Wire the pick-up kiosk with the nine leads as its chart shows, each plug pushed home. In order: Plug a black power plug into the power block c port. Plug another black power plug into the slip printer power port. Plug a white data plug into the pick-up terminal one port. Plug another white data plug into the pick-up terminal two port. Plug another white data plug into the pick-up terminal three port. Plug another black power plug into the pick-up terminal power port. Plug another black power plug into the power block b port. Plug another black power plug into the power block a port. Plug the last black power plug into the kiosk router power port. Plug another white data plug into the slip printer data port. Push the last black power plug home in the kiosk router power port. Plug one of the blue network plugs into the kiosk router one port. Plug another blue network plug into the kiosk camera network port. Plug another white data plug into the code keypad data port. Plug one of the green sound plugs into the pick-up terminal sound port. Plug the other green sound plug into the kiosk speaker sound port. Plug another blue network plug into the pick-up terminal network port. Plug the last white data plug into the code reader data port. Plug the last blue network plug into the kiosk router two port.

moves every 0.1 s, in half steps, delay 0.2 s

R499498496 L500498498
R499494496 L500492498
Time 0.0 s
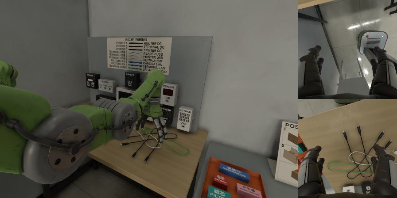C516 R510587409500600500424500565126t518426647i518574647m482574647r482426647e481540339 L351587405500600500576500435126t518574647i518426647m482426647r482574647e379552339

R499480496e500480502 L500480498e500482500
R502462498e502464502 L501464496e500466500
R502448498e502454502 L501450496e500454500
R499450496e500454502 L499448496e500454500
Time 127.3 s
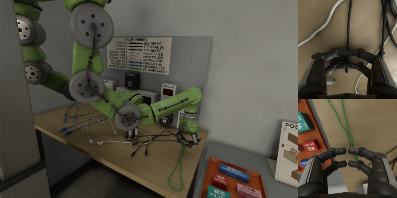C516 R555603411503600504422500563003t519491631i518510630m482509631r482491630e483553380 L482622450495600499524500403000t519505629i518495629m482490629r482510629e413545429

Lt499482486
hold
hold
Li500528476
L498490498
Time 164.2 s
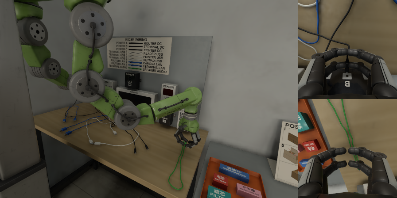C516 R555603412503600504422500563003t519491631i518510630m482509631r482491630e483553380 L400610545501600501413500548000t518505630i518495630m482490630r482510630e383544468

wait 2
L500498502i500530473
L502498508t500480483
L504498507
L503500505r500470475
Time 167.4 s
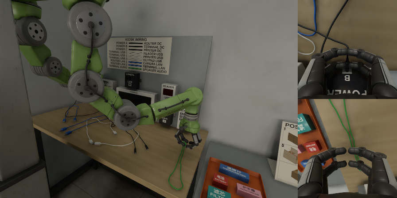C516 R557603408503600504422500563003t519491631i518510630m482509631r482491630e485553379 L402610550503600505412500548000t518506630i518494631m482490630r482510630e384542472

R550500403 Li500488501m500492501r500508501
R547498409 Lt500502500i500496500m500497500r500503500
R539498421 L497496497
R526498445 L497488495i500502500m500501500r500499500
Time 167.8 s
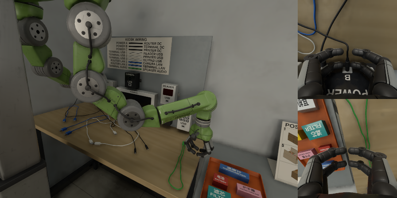C516 R567603391502600504422499563003t519491631i518510630m482509631r482491630e491551374 L403610550503600505412500548021t519519630i518481630m482482630r482518631e384542472

R517498465 L494478491r500499500
R507498484 L488474482
L483476471t500501500i500499500m500499500r500501500
L482482449500504500500r500501500
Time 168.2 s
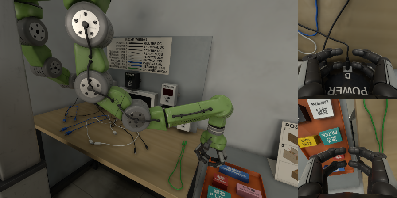C516 R572603380502600504422499562003t519491631i518510630m482509631r482491630e494550372 L401606548503600505412500548019t518518630i518482630m482482630r482518630e383543469

L488488431500508500500t500498500i500502500m500502500r500497500
L509494422498516500500t500495500i500504500m500505500r500495500
L534498423498526500500
L554502422498534500500t500496500i500504500m500505500r500495500
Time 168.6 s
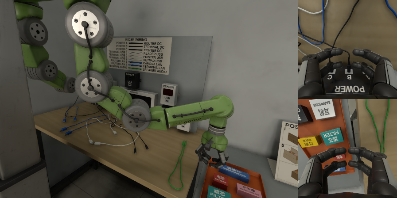C516 R572603380503600504422500563003t519491631i518510630m482509631r482491630e494550372 L399604537503600505414500552019t518518630i518483630m482482630r482517631e381549457

L568504421498542500500t500497500i500504500m500505500r500495500
L575504417498550500500t500497500i500504500
L577502417498556500500t500497500i500504500
L579502416498560498500t500497498i500507497m500507497r500493497
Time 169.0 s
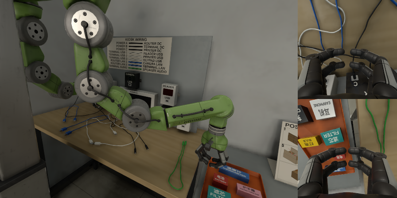C516 R572603380503600504422500563003t519491631i518510630m482509631r482491630e494550372 L414604519503600504435499576008t518512630i518488630m482489630r482511631e383553445

L580502418500564498500t500499500i500501500m500501500r500499500
L580502418500566498500t500498499i500504498m500505498r500495498
L582502420498568498500t500500501i500498501m500498501r500502501
L582502420498570498500i500499501m500498501r500502501
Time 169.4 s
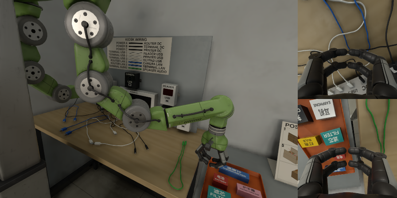C516 R572603380503600504422500563003t519491631i518510630m482509631r482491630e494550372 L429605503505600502470499595001t518510630i518492629m482492629r482507630e385554437

L584502419500572498500i500498502
L587502421500570498500
L587502421498568498500
L588502418498568498500
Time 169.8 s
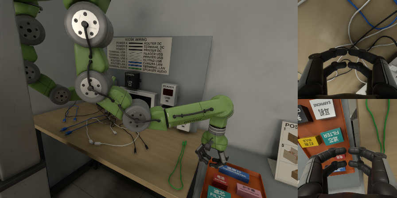C516 R572603380503600504422500563003t519491631i518510630m482509631r482491630e494550372 L447605486505600500520499598002t518509630i518491630m482491630r482509630e389553433

L590500418500566498500
L590500418500562498500
L591500416500560498500
L591502414500556498500
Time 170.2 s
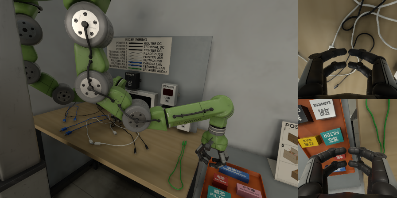C516 R572603380503600504422500563003t519491631i518510630m482509631r482491630e494550372 L465606469504600497564500577003t518509630i518491631m482491630r482509630e399551432

L589500414500550498500t500503500i500497500m500497500r500503500
L588500416500542498500t500509500i500491500m500492500r500509500
L582500420500534498500m500491500
L570502431500522498500
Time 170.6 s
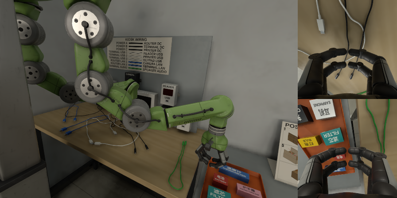C516 R572603380503600504422500563003t519491631i518510630m482509631r482491630e494550372 L485606451502600496589500546005t518511630i518489631m482489630r482510630e412547429

L557504442
L546510450
L539518456
L525524474
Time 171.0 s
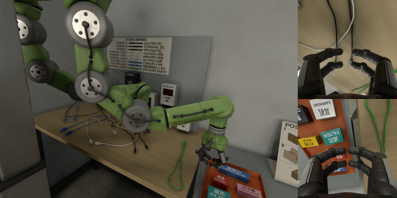C516 R572603380503600504422500563003t519491631i518510630m482509631r482491630e494550372 L499608437501600496594501534020t518518630i518482631m482482630r482518631e423543425

L510526490500500498500
L502516498
L498504500
hold
